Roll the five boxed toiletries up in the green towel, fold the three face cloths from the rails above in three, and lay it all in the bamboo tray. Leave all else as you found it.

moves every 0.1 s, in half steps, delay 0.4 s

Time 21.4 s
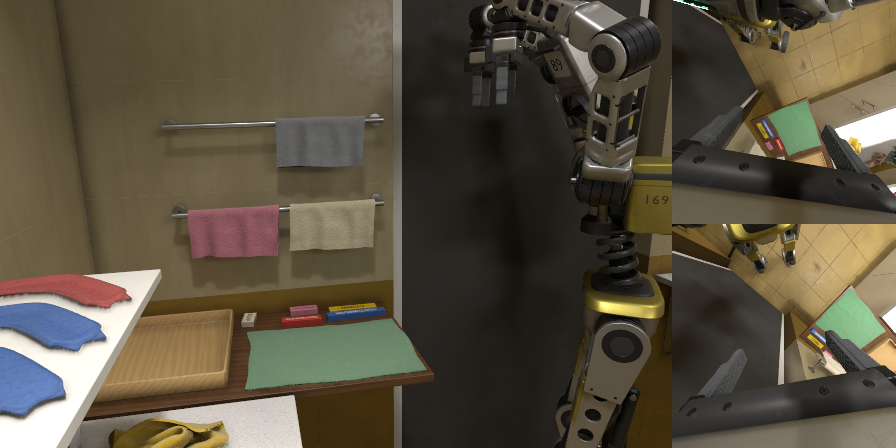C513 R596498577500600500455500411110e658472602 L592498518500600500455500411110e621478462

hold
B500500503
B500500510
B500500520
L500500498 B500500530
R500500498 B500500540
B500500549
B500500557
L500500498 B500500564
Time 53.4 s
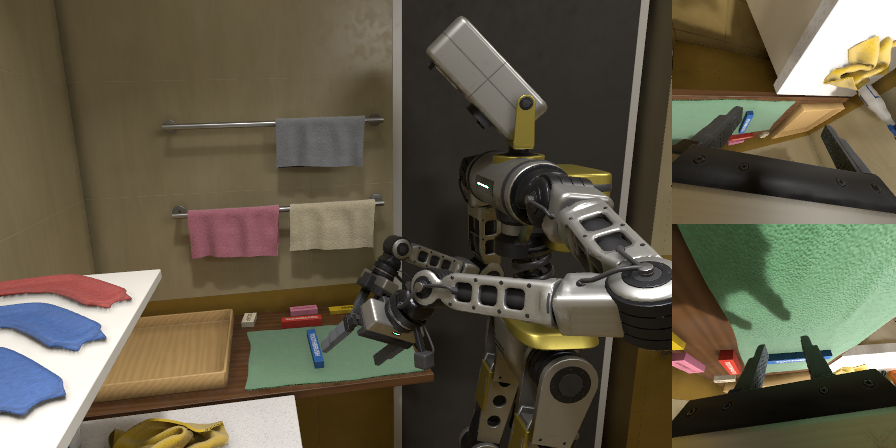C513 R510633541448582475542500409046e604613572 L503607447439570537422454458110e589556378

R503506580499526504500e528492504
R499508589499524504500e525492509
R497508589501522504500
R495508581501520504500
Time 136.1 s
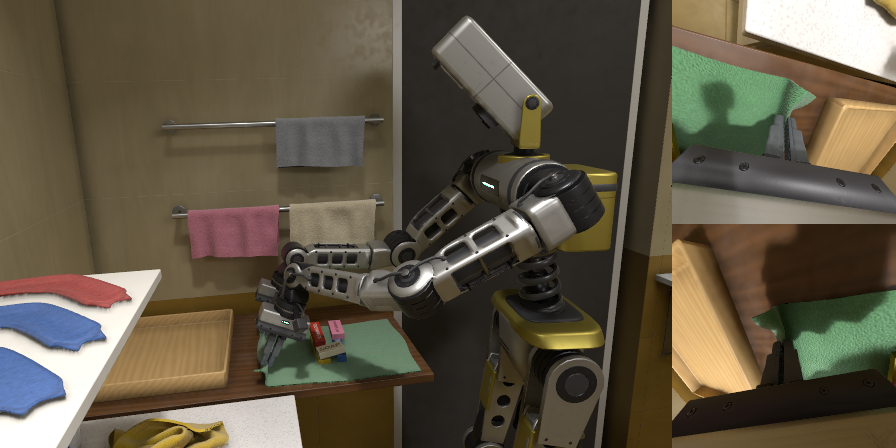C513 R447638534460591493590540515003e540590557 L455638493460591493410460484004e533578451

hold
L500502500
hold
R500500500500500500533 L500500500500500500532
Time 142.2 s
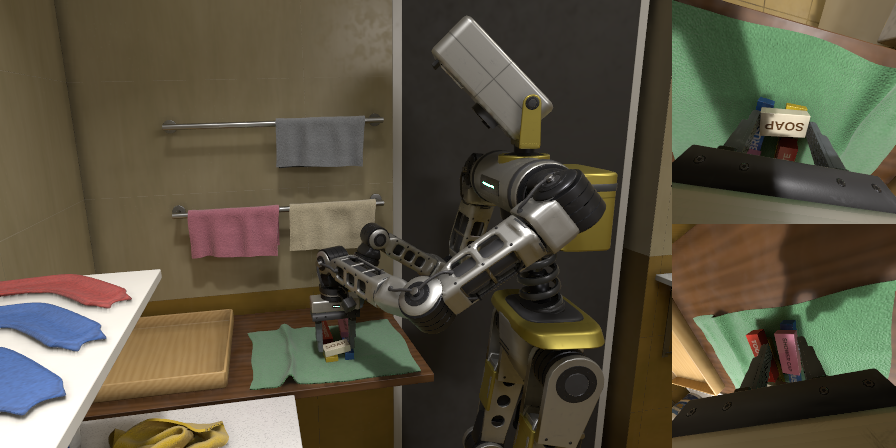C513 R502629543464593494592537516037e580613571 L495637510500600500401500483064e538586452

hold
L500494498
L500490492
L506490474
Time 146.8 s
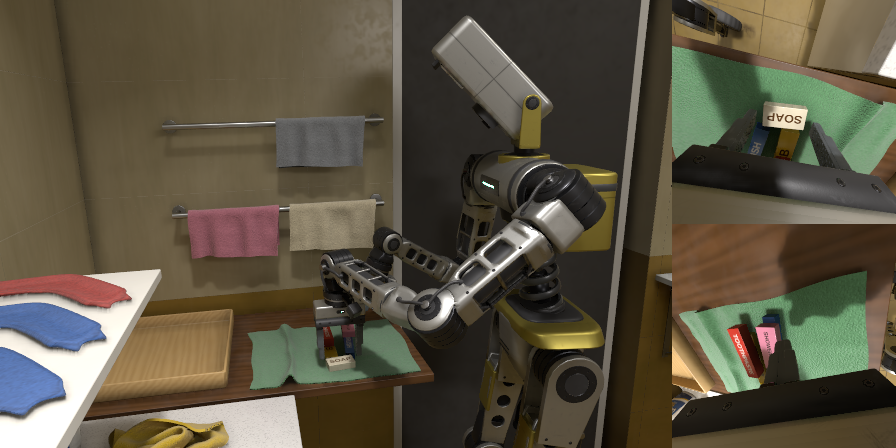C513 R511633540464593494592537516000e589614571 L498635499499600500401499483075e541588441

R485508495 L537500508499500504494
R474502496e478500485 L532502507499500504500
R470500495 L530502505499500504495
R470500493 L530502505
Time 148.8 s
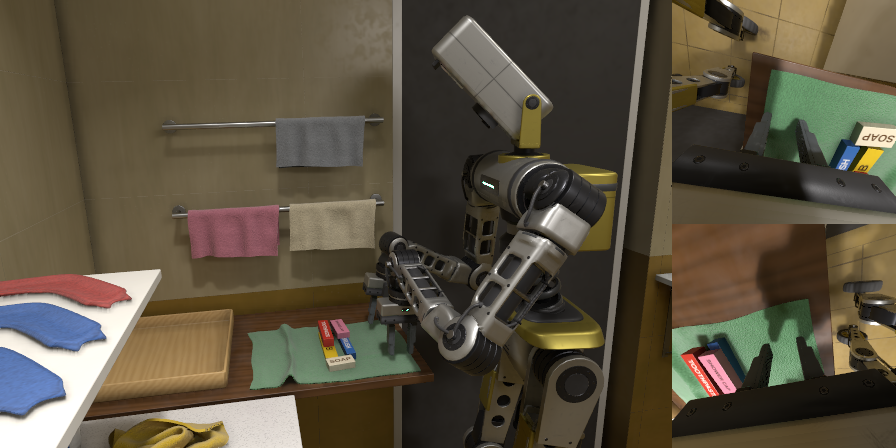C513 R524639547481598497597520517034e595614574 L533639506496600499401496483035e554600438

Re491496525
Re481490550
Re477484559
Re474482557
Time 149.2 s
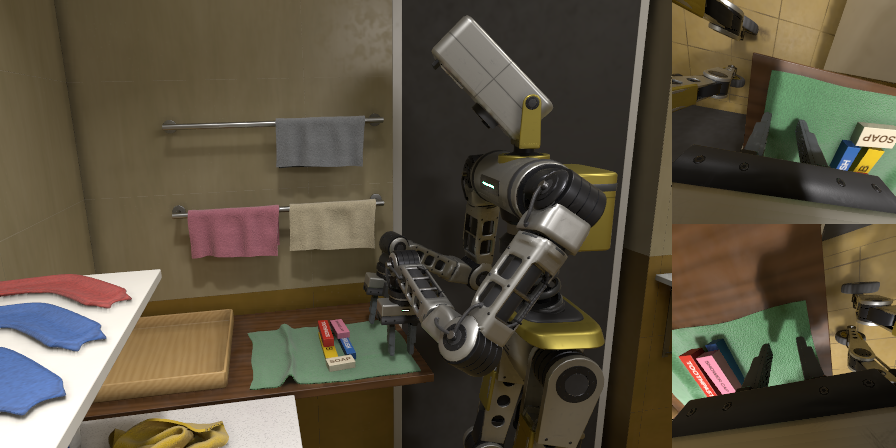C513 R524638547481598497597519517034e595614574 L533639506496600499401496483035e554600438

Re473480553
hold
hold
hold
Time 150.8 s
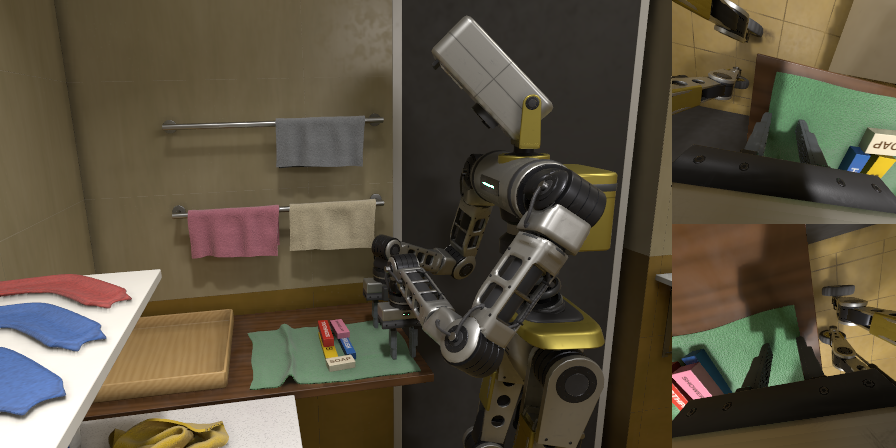C513 R528641548497600499598503517034e586610587 L535642506500600500401500483035e555601438

L500502500
R500502500 L500504500
R500504500 L500504500
L500504500
R500502500500500500493 L500504500500500500492
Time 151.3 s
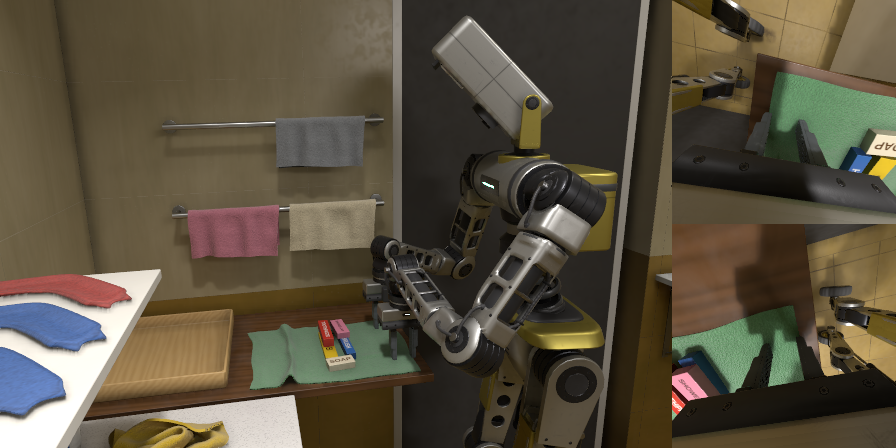C513 R528642548498600499599503517034e585610587 L535642506500600500401500483035e555601438

L500506500
R500504500
hold
R500504500500500500494 L500504500500500500495
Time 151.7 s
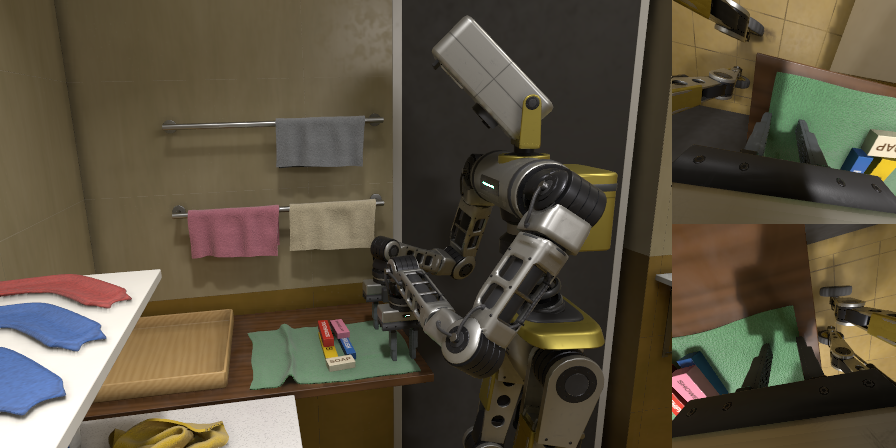C513 R528642548498600499599503517034e585610587 L535642506500600500401500483032e555601438

hold
hold
hold
R500502500500500500494 L500506498500500498494
hold
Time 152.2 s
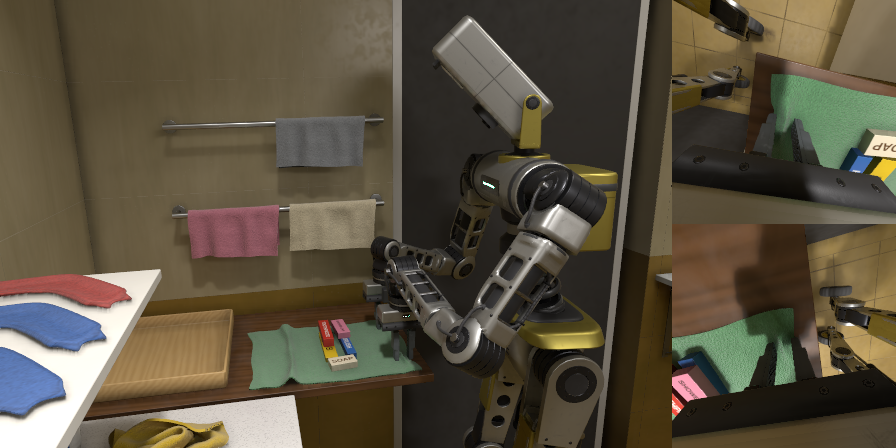C513 R528642548498600499599503517022e586610587 L535643506500600500401500483022e555601438

R500504500 L501504498
L501504498498500500500
R500504500500500500494 L500504500498500500494
L500504500
hold
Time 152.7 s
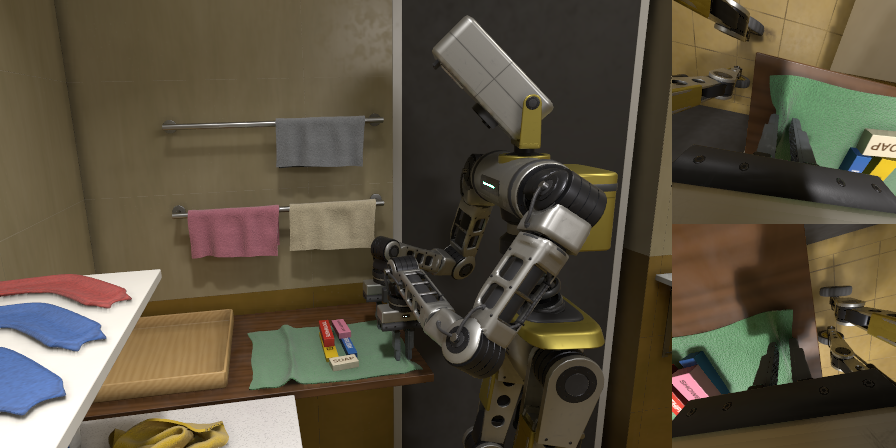C513 R528642548498600499599503517016e586610587 L535643506500600501401500483016e555601438

hold
R500504500500500500497 L500506500500500500497
L500506500500500500497
hold
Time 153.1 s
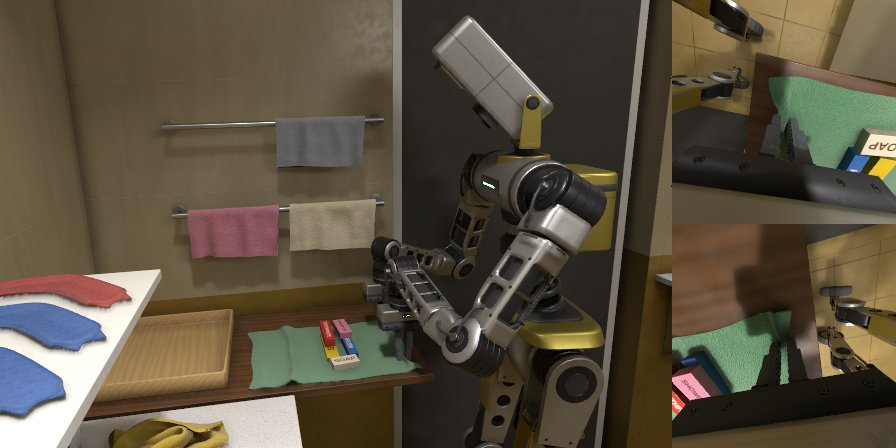C513 R528642548497600499599503517010e586610587 L535643506500600500401500483011e555601438

hold
R500504500500500500495 L501504498500500498495
hold
hold
R500506500 L500506500
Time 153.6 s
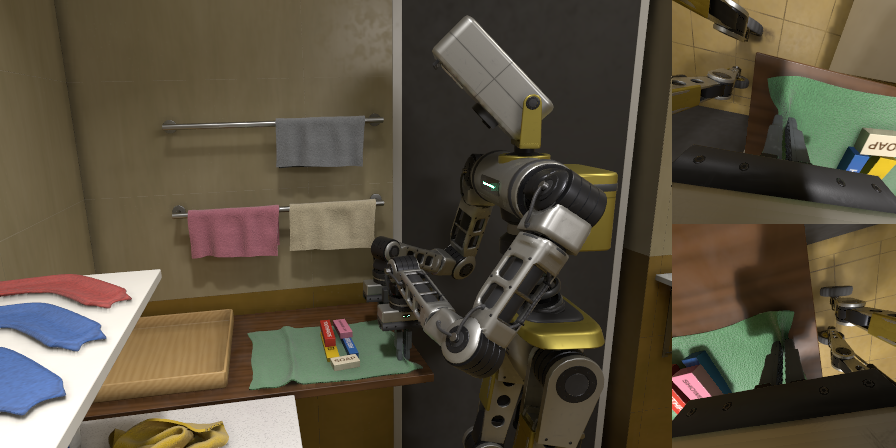C513 R528642548497600499599503517006e586610587 L535643506500600500401500483006e555601438

hold
R500504500
hold
hold
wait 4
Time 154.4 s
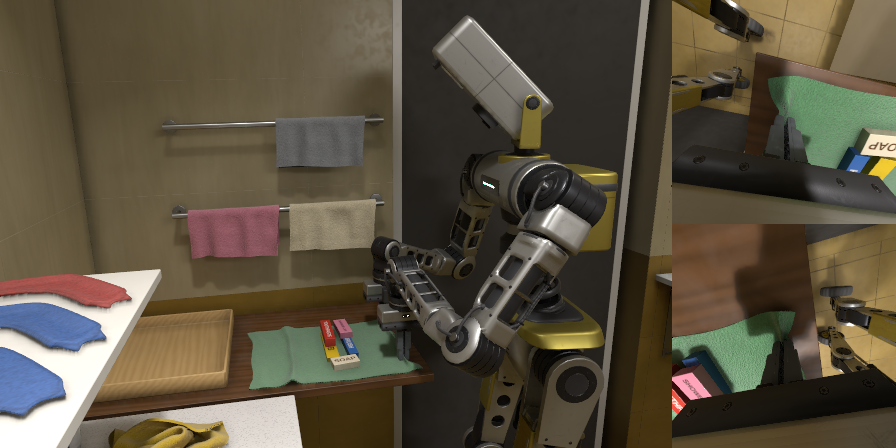C513 R528642548497600499598503517003e586610587 L535643506500600500401500483003e555601439

R498500500499500504500 L498500499499500506500
R494494501498500509500 L496494499499500513500
R490484502497500515500 L492482500496498519500
R484472502497500521500 L485468499496498526500
R475454498496500528500 L475452498495500530500
R464442494497500530500 L463442492495500530500
R449442491496500526500 L451444491496500526500
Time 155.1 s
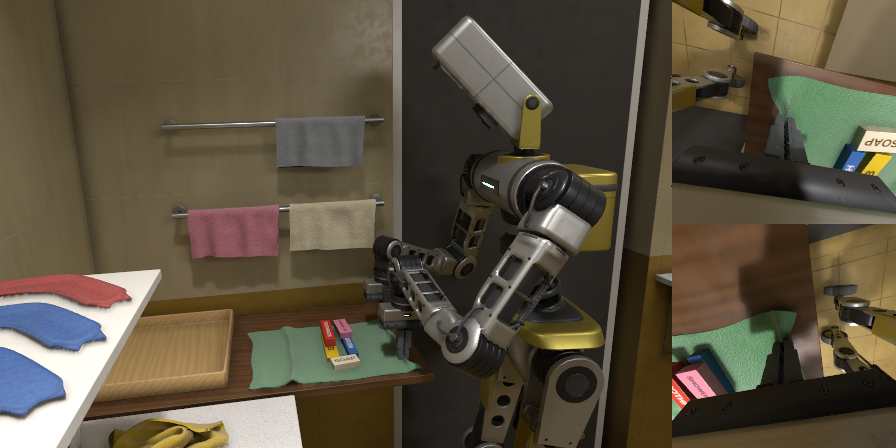C513 R527641548493600498598507517003e587610588 L534642506494600499402494483003e555601438

R438452490496500519500 L440452489496500519500
R427466488499500513500 L427464486496500511500
R421478486499500506500e437496469 L421478486497500505500
R419492486500500498500 L418494484500500498500
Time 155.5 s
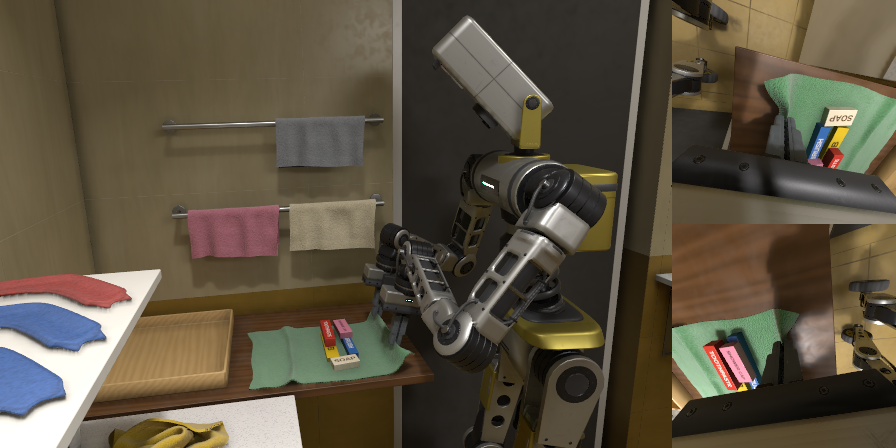C513 R521631547474596495595526517003e587609590 L528631505473596496405473483003e552598439

R421506486502500489500 L423506485502500491500
R429514488503500485500 L429514488503500487500
R438518490503500485500 L438518490505500485500
R447522492503500485500 L446520490504500483500
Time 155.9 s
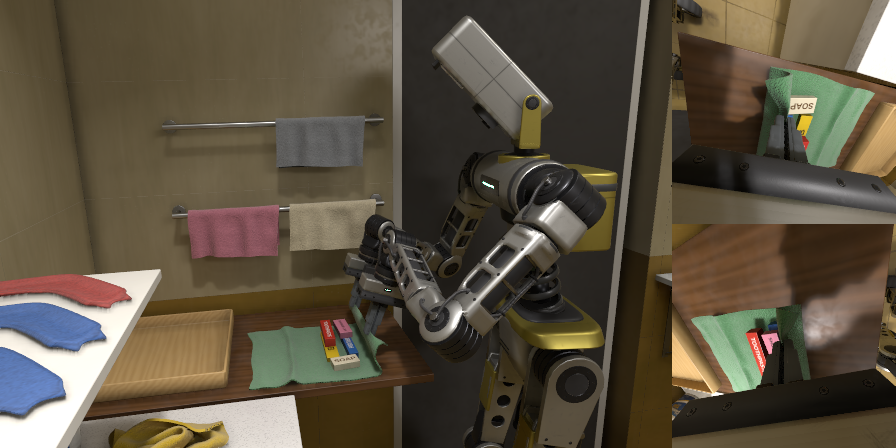C513 R503625544468595494593532516003e572607584 L510625502468595494407467484003e544591438

R455526492504500483500 L455524492504500483500
R464526494504500483500 L464526494502500483500
R472524496503500487500 L472526496503500485500
R483518496502500491500 L483520496502500489500
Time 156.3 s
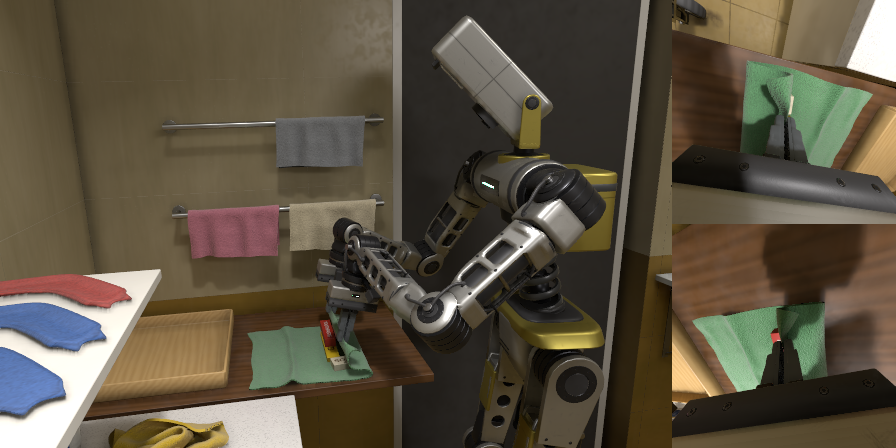C513 R490628542478597496596522517003e560604579 L498628500477597496404477483003e542588438

R491516498501500494500 L489514496503500493500
R496510501501500496500 L496508499501500496500
hold
hold
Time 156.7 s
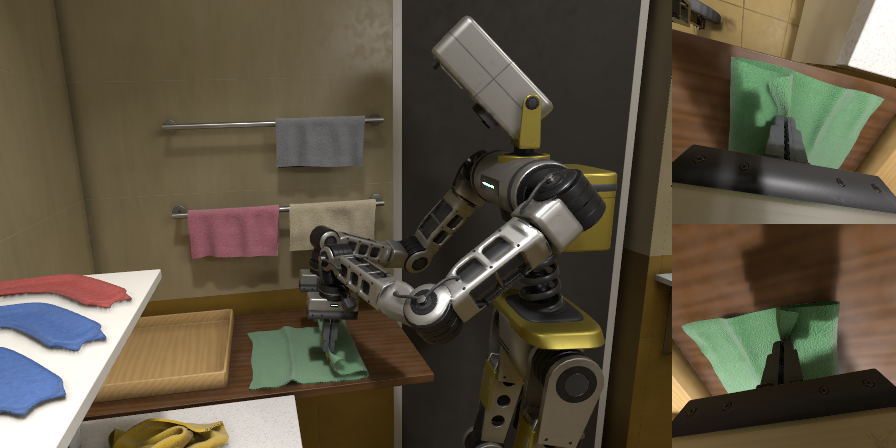C513 R483633541490599498598510517003e550598573 L490633499490599498402489483003e539586442

R502506501
hold
R502506501500500500510 L500500498500500500510
R500506502500500498505 L498502499500500498505
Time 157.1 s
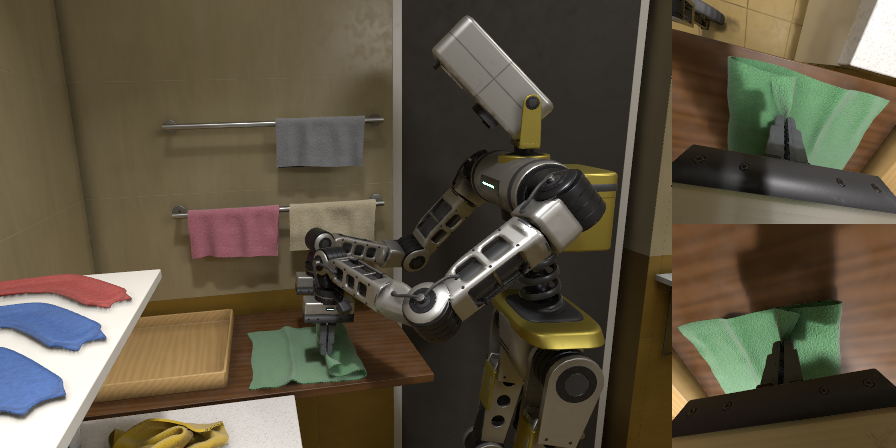C513 R482633541491600498598509517003e549598572 L489634499491600499402491483003e539586443

R498504500501502498509 L496502501
R498502499501502498497 L494500501
R498502499501500498505 L494502499500502498507
R498502500 L494502499
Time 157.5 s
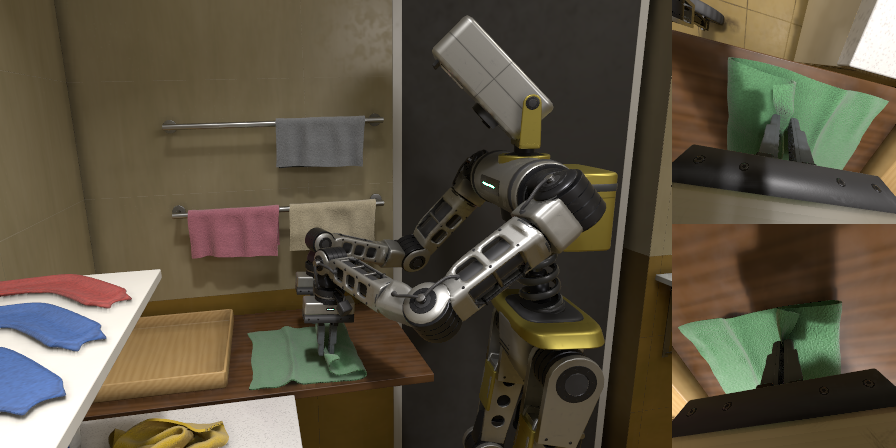C513 R482634541491600498598509517013e549598572 L489634498491600499402491483013e539586443

R498502500
R496502499 L496500501
R496502499 L496502499
R491502498500500498500 L489504498501500498500
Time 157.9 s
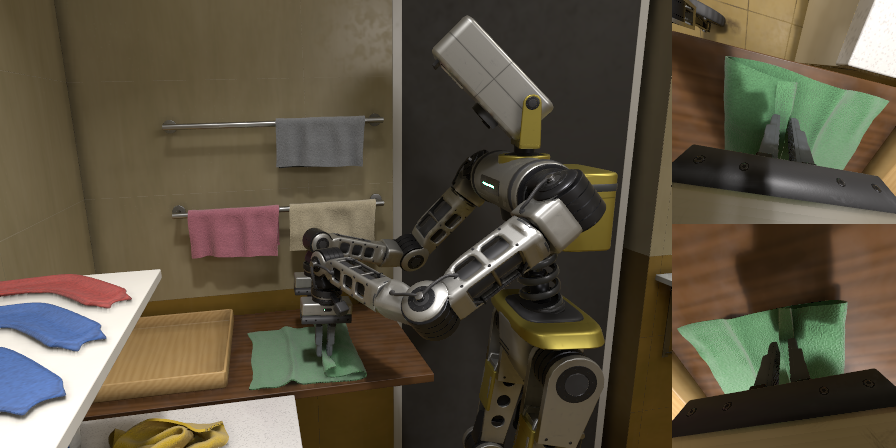C513 R481633541493600499598507517013e548597572 L488635498493600498402493484013e538585444

R485504497501500498500 L485506497501500496500
R477506497501500498500 L479506497501500496500
R472508496501500496504 L472506496
R470506495 L470502495500500498504
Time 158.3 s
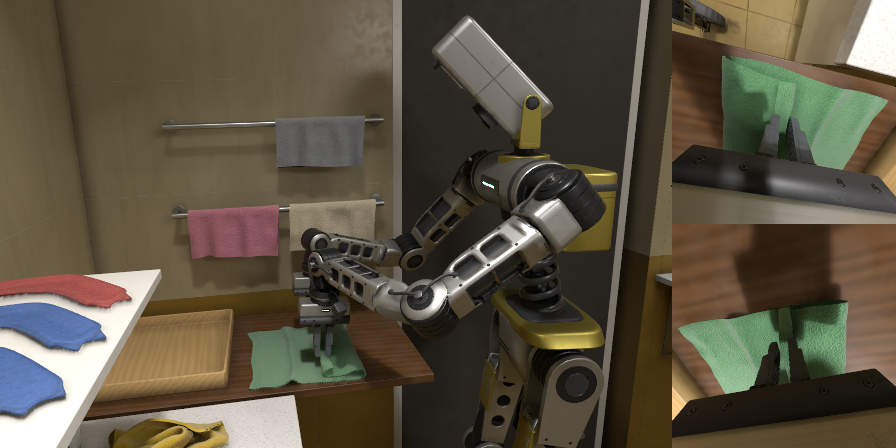C513 R480634540494600499598506517013e547596571 L487635498494600499402493484013e538584444

R470502495500500500505 L472498494500500498509
R472498494500500500500 L472494494
R472496494 L470492495
R476496495 L477492497
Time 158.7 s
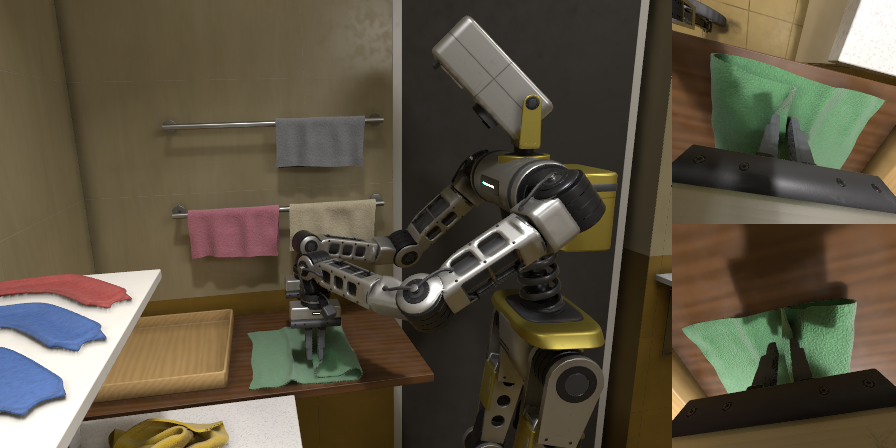C513 R475635540497600500599503517017e542592568 L482636497496600499401496484017e535582448

hold
hold
L500500500
hold
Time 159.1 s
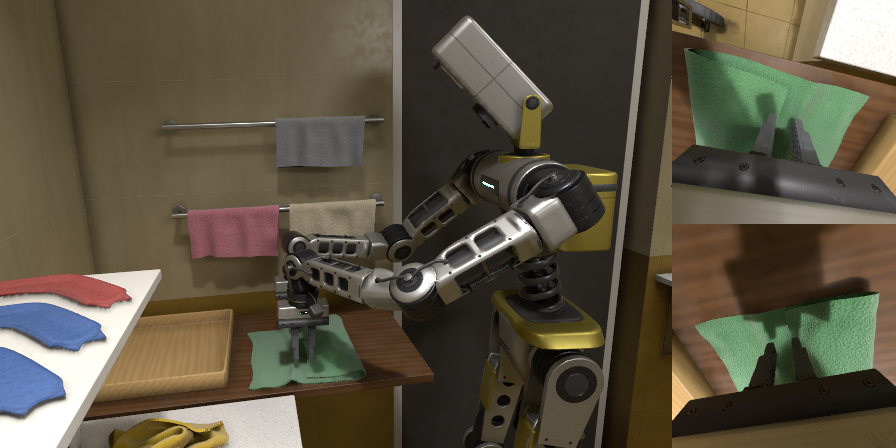C513 R469634539497600500599503517022e538588565 L476635496497600499401497484022e534579450

hold
hold
hold
hold
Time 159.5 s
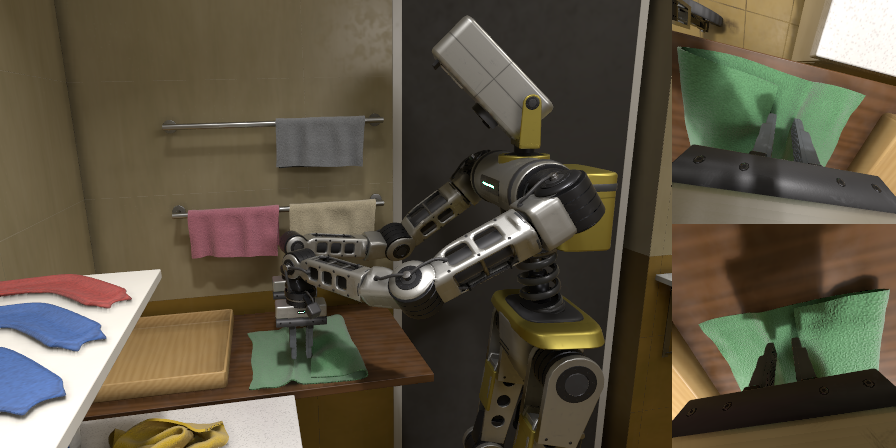C513 R469634538497600500599503517022e537587564 L476635496497600499401496484022e533578451

hold
hold
hold
hold
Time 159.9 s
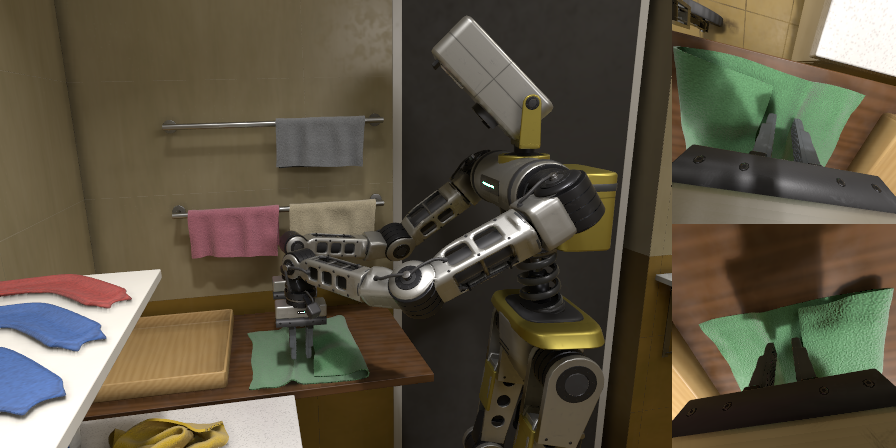C513 R469634538497600500599503517022e537587564 L476634496496600499401496484022e533578451

hold
hold
hold
hold
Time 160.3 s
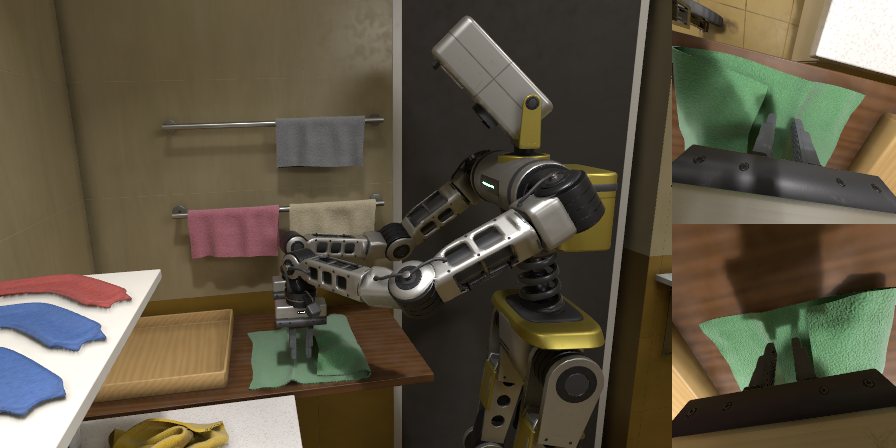C513 R469634538497600500599503517022e537587564 L476635496496600499401496484022e533578451

hold
B502500500
B512500502
B527500504
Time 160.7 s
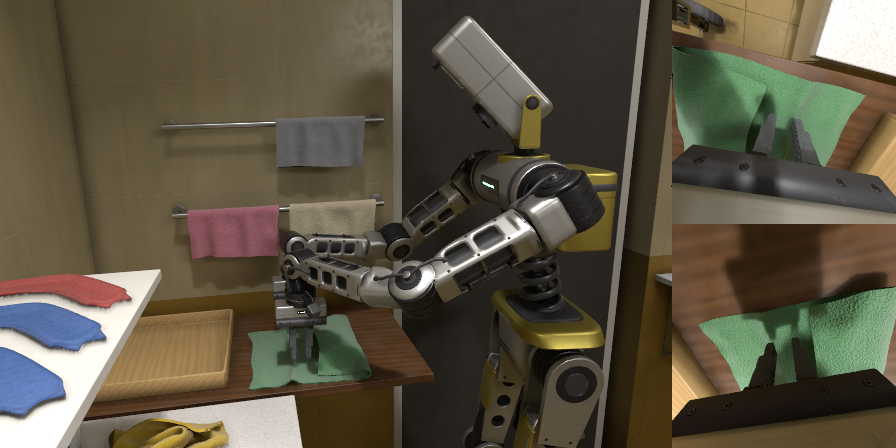C513 R469634538497600500599503517022e537587564 L476635496497600499401496484022e533578451

B541500507
B549500508
B548500508
B538501506
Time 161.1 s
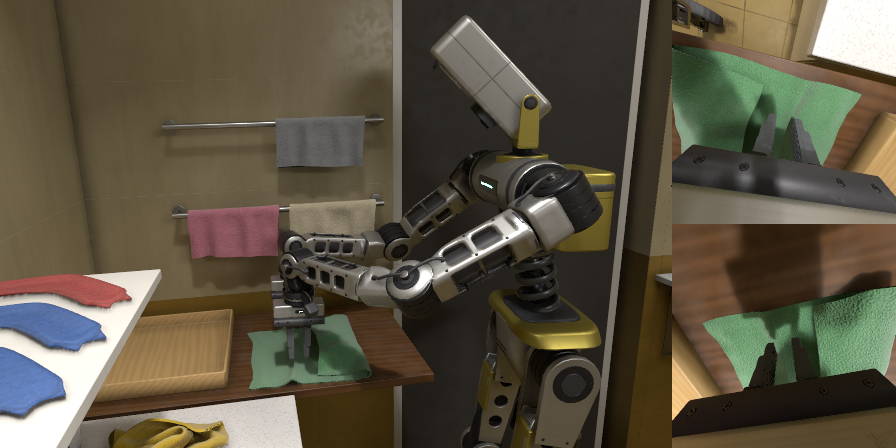C513 R466634538497600500598503517022e535587564 L473634496496600499402496483022e532578451

B522501503
hold
hold
hold
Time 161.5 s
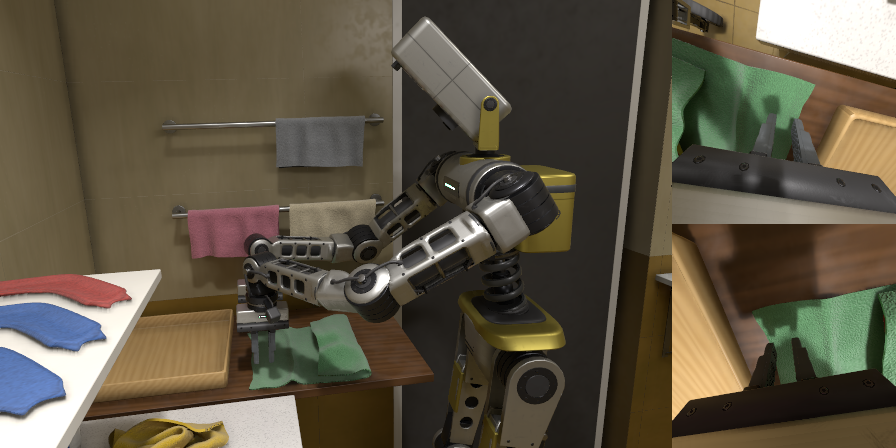C513 R445635534497600500598503519022e515587562 L453635492497600499402497481022e514578449

hold
hold
hold
hold
